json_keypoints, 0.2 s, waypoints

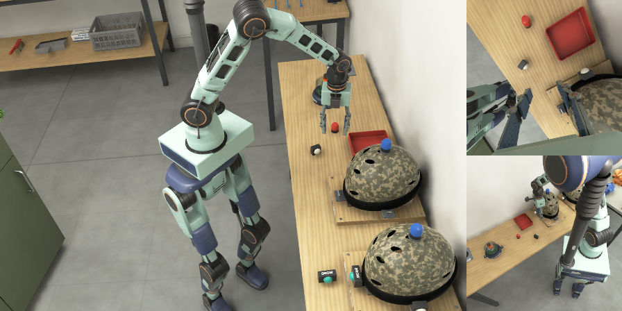R 302 372 193, 0 -1 -100, 85 53 -1, 62. Base. Camera 1051 -683 1290, -58 45 -68, 69 71 -12
{"arm": {"points": [302.6, 373.1, 312.9, 267.4, 350.8, 193.2, 337.0, 394.0, 192.7]}, "base": [0.0, 0.0, 0.000]}

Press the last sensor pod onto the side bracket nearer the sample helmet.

{"arm": {"points": [260.8, 386.3, 282.9, 232.3, 355.3, 163.3, 286.8, 416.5, 162.6]}, "base": [0.4, 0.2, 0.000]}
